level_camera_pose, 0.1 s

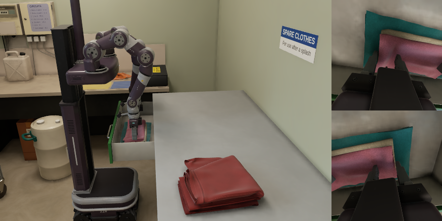R -202 819 1587, -1 100 0, 4 0 -100, 50. L -210 816 1791, -1 100 1, 5 1 -100, 50. Base. Camera 1534, -1 38 92, 100 2 0
R449705647499600500504500400050 L448704698499600501505501400050 B500500500

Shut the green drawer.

R450705645499600500504500400050 L448703700499600501505501400050
